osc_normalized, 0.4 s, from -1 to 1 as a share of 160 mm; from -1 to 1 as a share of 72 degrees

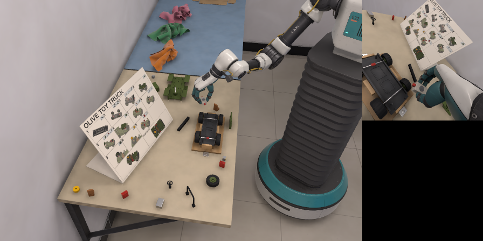R 540 -429 902, 0 2 -100, 78 -62 -1, 19, tips 14 28 124, 24 62 125, 6 62 125, -10 42 56, -22 41 51. Base. Camera 1466 233 1877, -54 -47 -70, -65 76 -1

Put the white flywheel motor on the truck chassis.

[0.356, 0.405, -0.006, 0.005, -0.001, -0.192, 0.91, 0.000, 0.000, 0.000, 0.000, 0.000, 0.000, 0.000, 0.000, 0.000, 0.000, 0.000, 0.000, 0.000, 0.000, 0.000, 0.000, 0.000, 0.000]
